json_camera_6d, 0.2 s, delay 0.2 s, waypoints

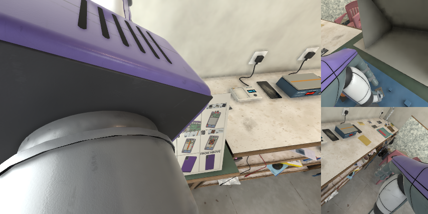R 301 71 114, 0 64 76, 94 -26 22, 96, tips 15 -12 123, 21 106 124, 4 106 125, -13 107 122. L -47 43 626, -8 81 58, -95 -25 21, 5, tips 16 -32 124, 16 -61 126, 7 -44 74, -10 -40 66. Base. Head 70 50. Camera 1398, 0 -65 -76
{"right": {"position": [0.301, 0.071, 0.114], "rotation": [-0.339, -0.719, 0.606, 0.941, -0.259, 0.219], "gripper": 0.096, "thumb": [0.015, -0.012, 0.123], "index": [0.021, 0.106, 0.124], "middle": [0.004, 0.106, 0.125], "ring": [-0.013, 0.107, 0.122]}, "left": {"position": [-0.047, 0.043, 0.626], "rotation": [-0.313, 0.531, -0.787, -0.946, -0.247, 0.209], "gripper": 0.005, "thumb": [0.016, -0.032, 0.124], "index": [0.016, -0.061, 0.126], "middle": [0.007, -0.044, 0.074], "ring": [-0.010, -0.040, 0.066]}, "base": [0.000, 0.000, 0.000], "head": [1.226, 0.867]}

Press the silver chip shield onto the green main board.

{"right": {"position": [0.300, 0.071, 0.113], "rotation": [-0.339, -0.719, 0.606, 0.941, -0.259, 0.219], "gripper": 0.096, "thumb": [0.015, -0.012, 0.123], "index": [0.021, 0.106, 0.124], "middle": [0.004, 0.106, 0.125], "ring": [-0.013, 0.107, 0.122]}, "left": {"position": [-0.048, 0.048, 0.634], "rotation": [-0.311, 0.533, -0.787, -0.947, -0.246, 0.208], "gripper": 0.004, "thumb": [0.015, -0.033, 0.124], "index": [0.016, -0.061, 0.126], "middle": [0.007, -0.044, 0.074], "ring": [-0.010, -0.040, 0.066]}, "base": [0.000, 0.000, 0.000], "head": [1.215, 0.865]}
